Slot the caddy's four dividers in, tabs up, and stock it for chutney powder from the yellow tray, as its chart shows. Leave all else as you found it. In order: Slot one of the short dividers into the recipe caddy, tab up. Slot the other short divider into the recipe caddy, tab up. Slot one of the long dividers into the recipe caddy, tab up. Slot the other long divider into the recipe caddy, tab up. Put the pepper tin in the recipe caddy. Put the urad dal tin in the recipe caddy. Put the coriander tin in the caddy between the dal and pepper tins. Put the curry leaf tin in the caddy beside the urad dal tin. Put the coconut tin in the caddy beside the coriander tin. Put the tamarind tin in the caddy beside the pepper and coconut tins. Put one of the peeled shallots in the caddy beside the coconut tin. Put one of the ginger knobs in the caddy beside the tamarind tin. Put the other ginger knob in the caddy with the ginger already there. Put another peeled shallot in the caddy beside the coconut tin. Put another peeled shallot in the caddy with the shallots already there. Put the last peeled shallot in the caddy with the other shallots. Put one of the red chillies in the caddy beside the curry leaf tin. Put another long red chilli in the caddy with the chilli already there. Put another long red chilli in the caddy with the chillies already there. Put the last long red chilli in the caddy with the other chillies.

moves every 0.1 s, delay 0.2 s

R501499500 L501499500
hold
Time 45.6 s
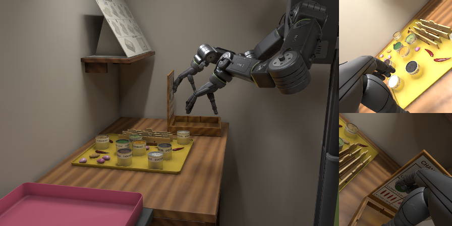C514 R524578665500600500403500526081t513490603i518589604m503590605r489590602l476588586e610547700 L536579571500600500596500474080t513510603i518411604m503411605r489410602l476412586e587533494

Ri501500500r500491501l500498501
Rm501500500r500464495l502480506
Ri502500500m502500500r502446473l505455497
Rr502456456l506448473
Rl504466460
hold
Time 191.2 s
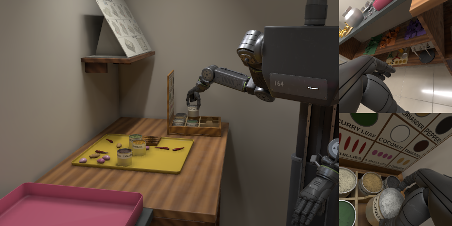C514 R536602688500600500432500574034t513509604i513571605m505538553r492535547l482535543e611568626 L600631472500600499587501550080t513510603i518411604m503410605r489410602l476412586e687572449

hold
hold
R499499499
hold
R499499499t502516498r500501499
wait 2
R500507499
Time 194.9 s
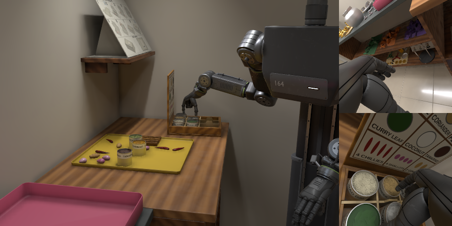C514 R530607678501600501428500569045t513499604i513579605m505536558r492535550l482534546e610572622 L600631472500600499587501550080t513510603i518411604m503410605r489410602l476412586e687572449

R460499432499488501500m500500501r500500502e488502505
R460499432500488500500l500500501e487493514
R460499432499487500500e481495514
R460500432499487500500e474501510
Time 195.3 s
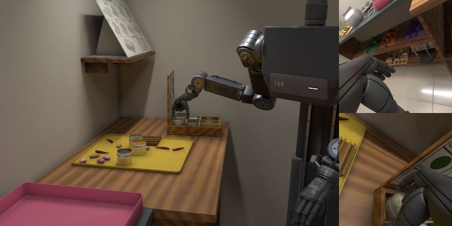C514 R517606657500600501420500560045t512500604i513579605m505537562r492534554l482533549e607575621 L600631472500600499587500550080t513510603i518411604m503410605r489410602l476412586e687572449

R460500432499487500500e467506506
R460499432499488500500e462501511
R460498432499488500500e458493518
R460498433499488501500e452488521
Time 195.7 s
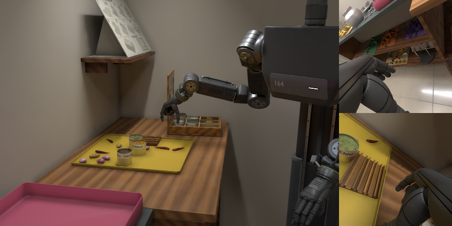C514 R505606637500600501413500548045t512500604i513579605m505536562r492534555l482533550e600575624 L600631472500600499587501550080t513510603i518411604m503410605r489410602l476412586e687572449

R460499433500487501500e446483521
R460499433500487501500e439480519
R460499433500487500500e432472518
R461499433499487500500e427469512
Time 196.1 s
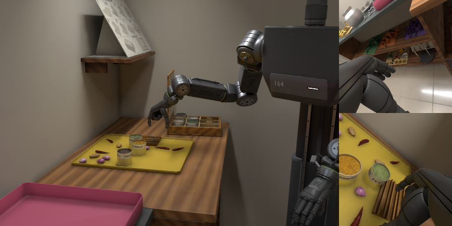C514 R492606616500600500407500537045t512500604i513579605m505536562r492534555l482533550e585573630 L600631472500600499587500550080t513510603i518411604m503410605r489410602l476412586e687572449

R461499433499488500500e422465506
R461499433499488500500e424470495
R462499435499488500500e429478484
R466498444499490500500e442486479
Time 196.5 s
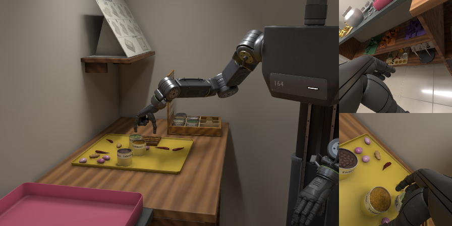C514 R479606595500600501403500524045t512500604i513579605m505536562r492534555l482533550e563564634 L600631472500600499587501550080t513510603i518411604m503410605r489410602l476412586e687572449

R472497454500491500500
R482497470
hold
R496498494
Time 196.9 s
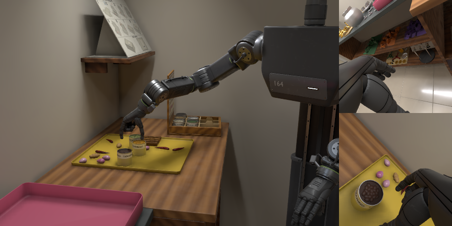C514 R468606576500600500401500512045t512500604i513579605m505536562r492534555l482533550e543559629 L600631472500600499587500550080t513510603i518411604m503410605r489410602l476412586e687572449

hold
R500499500499500501500
hold
hold
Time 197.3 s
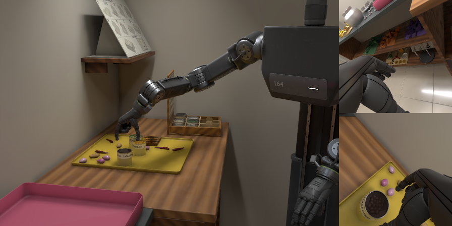C514 R466606572500600501400500510045t512500604i513579605m505536562r492534555l482533550e540558627 L600631472500600500587500550080t513510603i518411604m503410605r489410602l476412586e687572449

R496511496t500498500i500502500
R492522492
R492529492
R495529494
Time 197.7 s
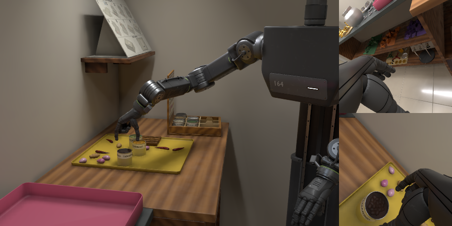C514 R465606572500600500400500510046t512500604i513579605m505536562r492534555l482533550e540559627 L600631472500600500587500550080t513510603i518411604m503410605r489410602l476412586e687572449

R499525498
R501519499
R502512500
hold
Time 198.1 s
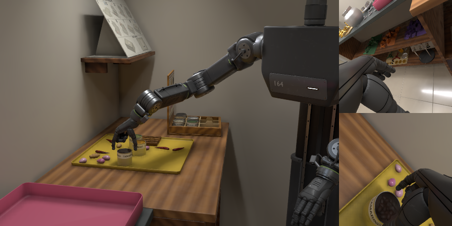C514 R463615570500600500400500510048t512498604i513581605m505536562r492534555l482533550e539563622 L600631472500600500587500550080t513510603i518411604m503410605r489410602l476412586e687572449

hold
hold
hold
hold
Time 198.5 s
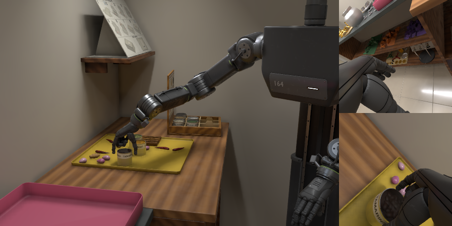C514 R463618570500600500400500510048t512498604i513581605m505536562r492534555l482533550e540565622 L600631472500600500587500550080t513510603i518411604m503410605r489410602l476412586e687572449

hold
hold
R502499501
hold
R502498501
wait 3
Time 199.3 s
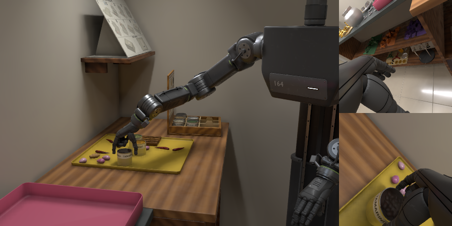C514 R463618570500600500400500510048t512498604i513581605m505536562r492534555l482533550e540565622 L600631472500600500587500550080t513510603i518411604m503410605r489410602l476412586e687572449

Rt500503500i500497500
Rt500505500i500495500
Rt500505500i500495500
Rt500505500i500495500
Rt500504500i500495500
Rt500504500i500495500
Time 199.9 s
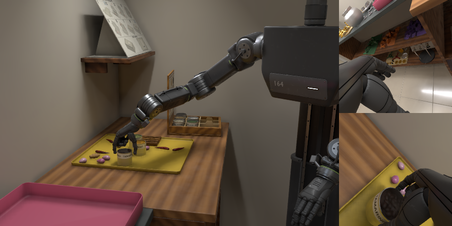C514 R463618570500600500400500510041t512503604i513576605m505536562r492534555l482533550e540565622 L600631472500600500587500550080t513510603i518411604m503410605r489410602l476412586e687572449

Rt500504500i500495500
Ri500499500
Rt500504500i500495500
Rt501509500i501489500m500500498r500500498l500501498
Rt501514499i501484499m500500497l501500498
Rr500500498l501500498
R501497500t501517498i501484498m500500497r500500498l501500498
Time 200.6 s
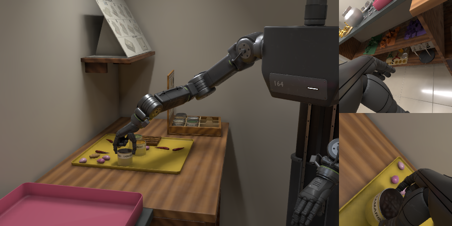C514 R463618570500600500400500510035t512507605i512571605m505536562r492534555l482533549e540565622 L600631472500600500587500550080t513510603i518411604m503410605r489410602l476412586e687572449

R501488500m500500497r500500498
R502477501r500500498l500500498
R503461503m500500497r500500498l500500498
R506450508500501500500e492465519
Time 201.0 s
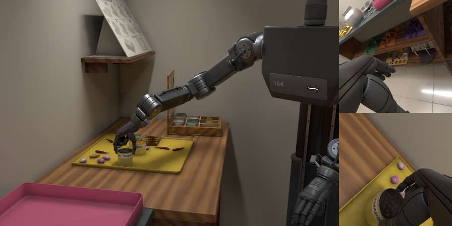C514 R463618570500600500400500510033t513507604i512570605m505537558r492534552l483533547e540565622 L600631472500600500587500550080t513510603i518411604m503410605r489410602l476412586e687572449

R514451520500503500500t500516499m500500498r500500498l500500498e501459528
R524459534500504500500e517462535
R533473546500506499500m500501498r500501498l500501499e537479535
R539485554500507499500e553496531
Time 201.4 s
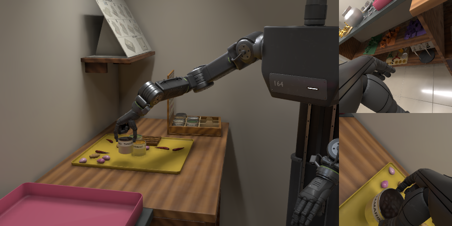C514 R464605573499600500401499511034t513507604i512570605m505537555r492534550l482533545e539556627 L600631472500600500587500550080t513510603i518411604m503410605r489410602l476412586e687572449

R541492560501508500500e564506526
R542496563501509500500e571511521
R542498565501509500500r499501499l500501499e574513514
R542499565501509500500e574510510
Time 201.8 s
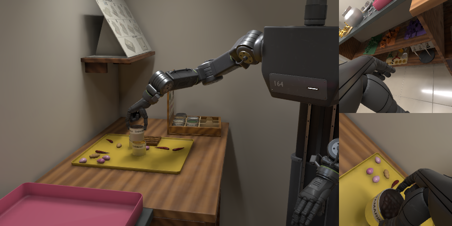C514 R475599587500600499401500517034t512507605i512570605m505538553r492535548l482534544e553553637 L600631472500600500587500550080t513510603i518411604m503410605r489410602l476412586e687572449

R542499565501509500500e572506505
R542499564501509500500e571510497
R543499564501509500500e569514489
R543500563501509500500e565520480
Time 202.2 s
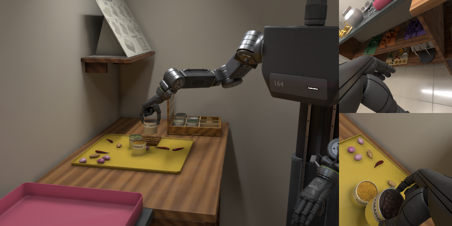C514 R488598606500600499403500526034t512507605i512570605m505538553r491536547l482535543e575556641 L600631472500600500587500550080t513510603i518411604m503410605r489410602l476412586e687572449

R543500563501509500500e559516479
R543500562501509500500e552515476
R542500562501509500500e545515474
R542500562501509500500e538513475
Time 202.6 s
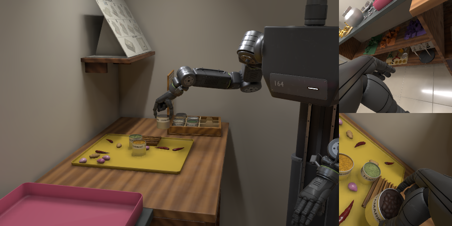C514 R500598626499600499406500535034t512507605i512570605m505538553r491536547l482535543e596561637 L600631472500600499587500550080t513510603i518411604m503410605r489410602l476412586e687572449

R542501562501509499500e533504481
R541501563501509499500e527503484
R539501563501508500500e520502487
R537501564501508500500e511507488
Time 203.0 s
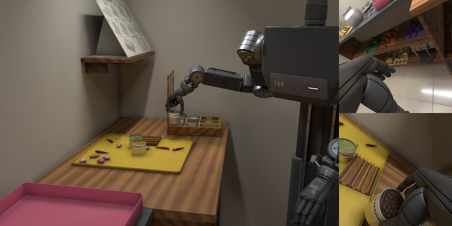C514 R513598645499600499410499543034t512507605i512570605m505538553r491536547l482535543e609565629 L600631472500600499587500550080t513510603i518411604m503410605r489410602l476412586e687572449

R534502565500508500500e504507492
R532503566500508500500e498504498
R529504567501507500500e490505502
R526505568501506500500e485502507
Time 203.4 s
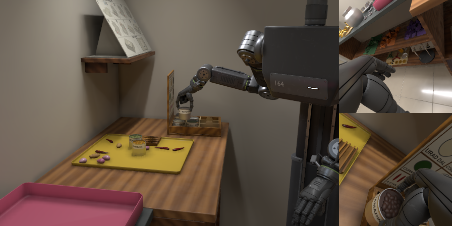C514 R525598665499600500414500551034t512507605i512570605m505538553r491536547l482535543e614566626 L600631472500600500587501550080t513510603i518411604m503410605r489410602l476412586e687572449

R523505568501506500500
R519505567501506500500e475495516
R516504560501505499500e472496516
R512504549501504499500
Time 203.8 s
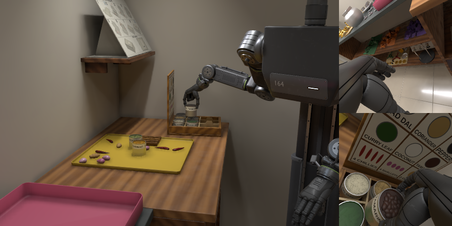C514 R534600686499600499418500557034t512507605i512570605m505538553r491536547l482535543e610566627 L600631472500600500587501550080t513510603i518411604m503410605r489410602l476412586e687572449

R507502531
R503501516
hold
hold
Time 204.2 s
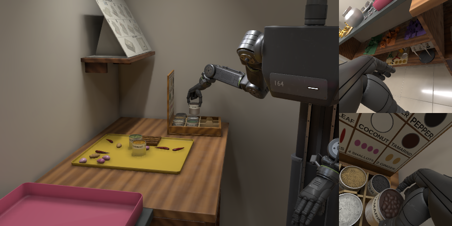C514 R539602703499600499420500560034t512507605i512570605m505538553r491536547l482535543e603565632 L600631472500600499587501550080t513510603i518411604m503410605r489410602l476412586e687572449

hold
hold
hold
hold
R499499498
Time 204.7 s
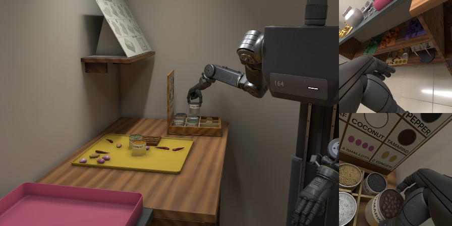C514 R539602705500600500421500561034t512507605i512570605m505538553r491536547l482535543e602564633 L600631472500600499587501550080t513510603i518411604m503410605r489410602l476412586e687572449

hold
R499499498
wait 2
R499506499
R499513499
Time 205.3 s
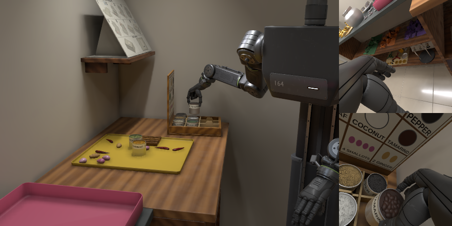C514 R539602705500600500421500561034t512507605i512570605m505538553r491536547l482535543e602565633 L600631472500600499587501550080t513510603i518411604m503410605r489410602l476412586e687572449

R499517499499500501500
R499516499
R500515499
R500513499
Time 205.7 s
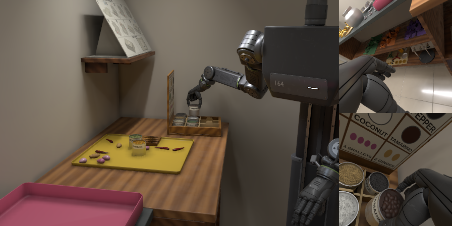C514 R538605705500600500421500561034t512507605i512570605m505538553r491536547l482535543e601566632 L600631472500600499587501550080t513510603i518411604m503410605r489410602l476412586e687572449

R500513499
R500513499
R500513499
R500513499
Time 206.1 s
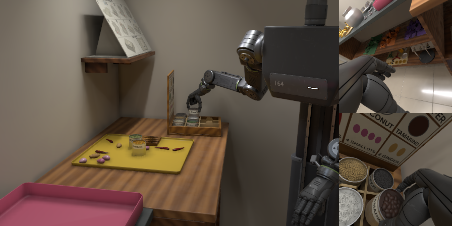C514 R538610705499600499421500561034t512507605i512570605m505538553r491536547l482535543e600567631 L600631472500600499587501550080t513510603i518411604m503410605r489410602l476412586e687572449

R500513499
R500512499
R500509499
hold
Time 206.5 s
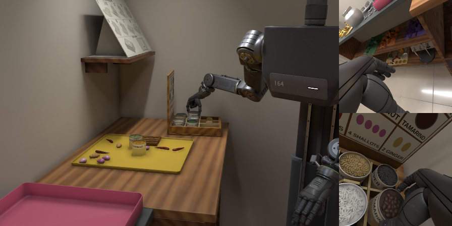C514 R538614705499600499421500561034t512507605i512570605m505538553r491536547l482535543e599568631 L600631472500600499587501550080t513510603i518411604m503410605r489410602l476412586e687572449

hold
hold
hold
R500500499t500508500i501492500
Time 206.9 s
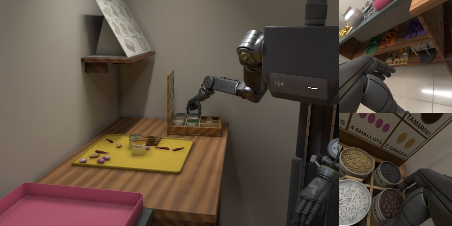C514 R538616705499600499421500561034t512507605i512570605m505538553r491536547l482535543e598569630 L600631472500600499587501550080t513510603i518411604m503410605r489410602l476412586e687572449

Rt500501500i500499500
Rt500499500i500501500
R500497499t500499500i500502500
R500489499t500498500i500502500
R500479499t500497500i500502500
R500468499t500494500i500506500m500499503r500500501l500500502
R501462499t500496500m500499506r500498505l500499503
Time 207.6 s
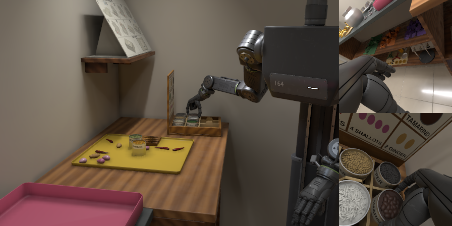C514 R538615705499600499421500561038t512504605i512573606m505538553r491536547l482535543e598569630 L600631472500600499587501550080t513510603i518411604m503410605r489410602l476412586e687572449

R500468499m500499506l501498505
Rt501500500m500500505r500499503
Rm500500504r500500502l500500503
Rr500500502l500500501
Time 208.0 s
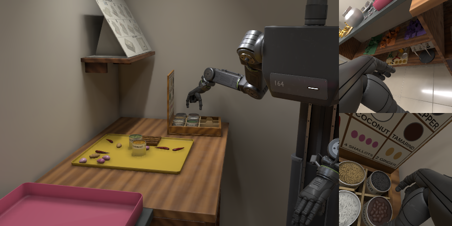C514 R538605705499600499421500561045t512500605i512578606m505536559r491534552l482533547e601566632 L600631472500600499587501550080t513510603i518411604m503410605r489410602l476412586e687572449

Rl500500501
Rr500500502l500500501
R499499497t500502500i500498500r500500502l500500502
R495500486498502501500t500508500i500493500
R490501472496503502500t500511500i500489500
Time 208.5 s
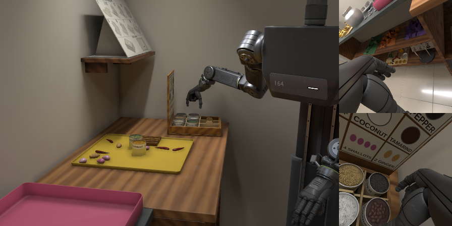C514 R538604705499600499421500561045t513500605i512578606m505536562r491534554l482533549e601565632 L600631472500600499587501550080t513510603i518411604m503410605r489410602l476412586e687572449

R484501456494505504500t500511500i500489500
R480502444493506506500t500501500i500498500e509526474
R476502437492507507500t500504500i501496500r500500499l501500499
R475503434492507508500t500499500i500497500r501500500l501500500
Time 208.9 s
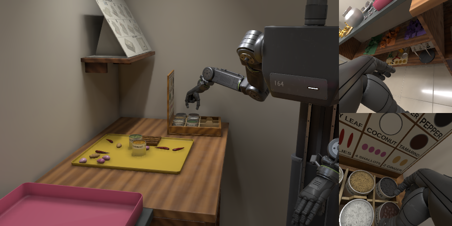C514 R535604696496600495423500564028t513511605i512567606m505536562r491534555l482533550e603568630 L600631472500600499587501550080t513510603i518411604m503410605r489410602l476412586e687572449

R475502433492508508500t500503500r501500500
R475503433491508508500t500500499i500499500r500500501e509519473
R475502432491508508500t500506499i500493499r499500500l500500499e509515475
R475503432491507508500t500502500i500499500l500499500e511510479
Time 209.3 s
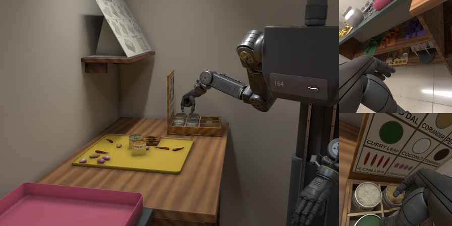C514 R527605676488599488428499570026t513512605i513564606m505536562r492534555l483533550e605577620 L600631472500600499587501550080t513510603i518411604m503410605r489410602l476412586e687572449

R474503432492507508500t500503500i500497499e507513476
R474503433492507508500t500500501i500503500e504513477
R472504433492507509500e500514477
R470504434493507509500e497513480
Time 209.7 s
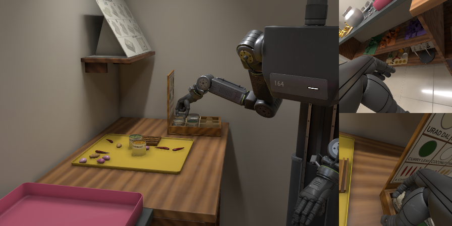C514 R519606655478596482434500576021t513515604i513561605m505536562r491534555l482532550e608581612 L600631472500600499587501550080t513510603i518411604m503410605r489410602l476412586e687572449

R467505436493506508500l500501500e495509488
R465505438494506507500e491505498
R462506440495505507500e485503506
R460507442495505506500e478502511
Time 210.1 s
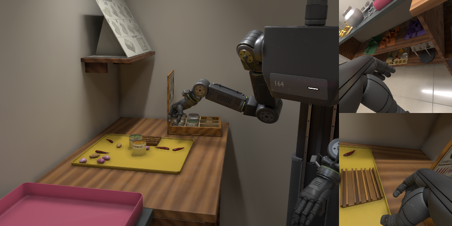C514 R509608635469592477441500580023t513515605i513563605m505536562r491534555l482533550e607585606 L600631472500600500587500550080t513510603i518411604m503410605r489410602l476412586e687572449

R458508444496504506500e471502515
R457508447496503505500e464501517
R461507455497503504500e463501514
R468506464498502503500e467503506
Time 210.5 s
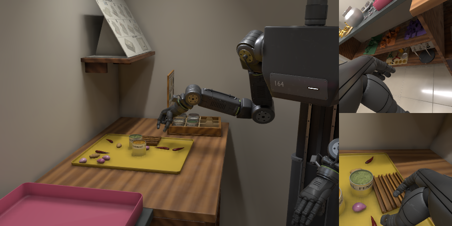C514 R496610617461589475445500583023t513515605i513563605m505536562r491534555l482533550e601586608 L600631472500600500587501550080t513510603i518411604m503410605r489410602l476412586e687572449

R478503477e478504501
R489502488e488503499
R496500495499500501500
hold
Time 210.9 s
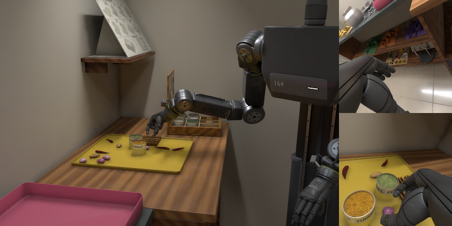C514 R486612606458587474447500585023t513515605i513564605m505536562r491534555l482533550e591587611 L600631472500600500587500550080t513510603i518411604m503410605r489410602l476412586e687572449

hold
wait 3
R501500501
R501501502
hold
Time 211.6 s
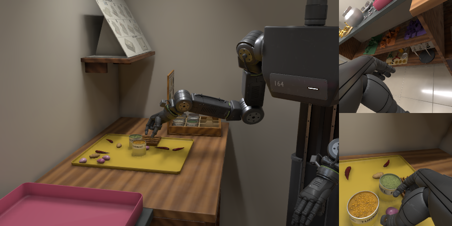C514 R485612605458587473447500585023t513515605i513564605m505536562r491534555l482533550e590588611 L600631472500600500587500550080t513510603i518411604m503410605r489410602l476412586e687572449

hold
hold
hold
R501499500502496497500t500495499i500505500
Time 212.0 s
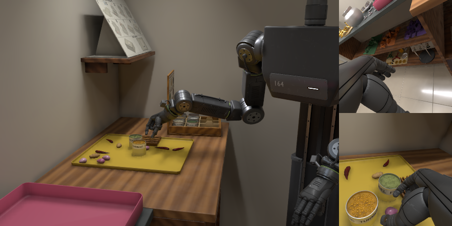C514 R485612606458587473447500585023t513515605i513564605m505536562r491534555l482533550e590587611 L600631472500600500587500550080t513510603i518411604m503410605r489410602l476412586e687572449

R501498501504491495500t500490499i500511500
R501497501507485492500t500485499i500516500
R501497502508481490500t500484500i500515500
R501497501510479489500i500510500
R501497501510478489500
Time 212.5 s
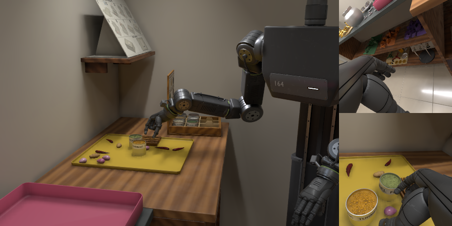C514 R486612606463589474441500581036t513506604i513574605m505536562r491534555l482533550e589585614 L600631472500600500587500550080t513510603i518411604m503410605r489410602l476412586e687572449

R501497501511478489500e485474531
R501497501512478490500
R502498501513478491500
R502500500513478492500
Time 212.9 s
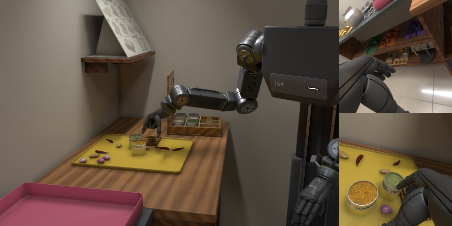C514 R486611606480595477424500565053t513495604i512584605m505536562r491534555l482533550e585579624 L600631472500600500587500550080t513510603i518411604m503410605r489410602l476412586e687572449

R504504501513478493500
R505508501513479494500
R506512502512481495500
R507514503511484496500
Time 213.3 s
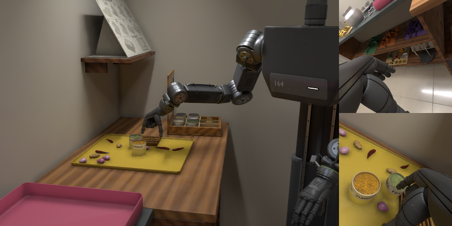C514 R487611607493599488411500545053t513495604i512584605m505536562r491534555l482533550e581571631 L600631472500600500587500550080t513510603i518411604m503410605r489410602l476412586e687572449

hold
hold
hold
R501501500
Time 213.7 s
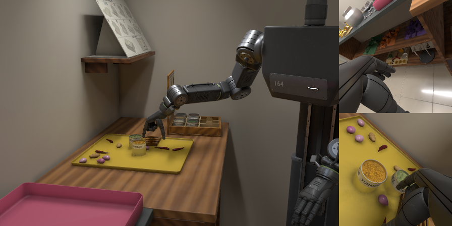C514 R489615608500600499404500528053t513495604i512584605m505536562r491534555l482533550e580567635 L600631472500600500587500550080t513510603i518411604m503410605r489410602l476412586e687572449

hold
hold
R498500499500499500500
R496499498
hold
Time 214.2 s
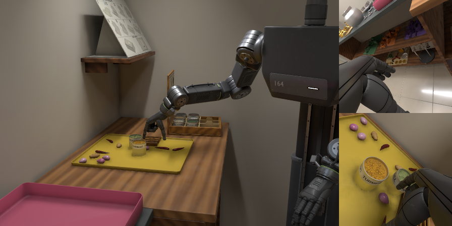C514 R490616608500600500404500527053t513495604i512584605m505536562r491534555l482533550e580567635 L600631472500600500587500550080t513510603i518411604m503410605r489410602l476412586e687572449

hold
hold
hold
hold
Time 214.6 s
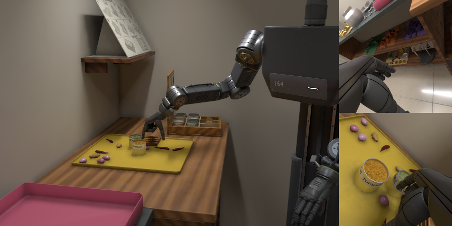C514 R488616608500600500403500526053t513495604i512584605m505536562r491534555l482533550e579567635 L600631472500600500587500550080t513510603i518411604m503410605r489410602l476412586e687572449

hold
hold
Re498497502
hold
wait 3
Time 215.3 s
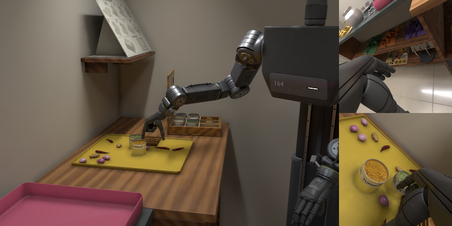C514 R488616608500600500403500526053t513495604i512584605m505536562r491534555l482533550e579566635 L600631472500600500587500550080t513510603i518411604m503410605r489410602l476412586e687572449

R501509499
R501519499
R500526499
R500527500
R500523499
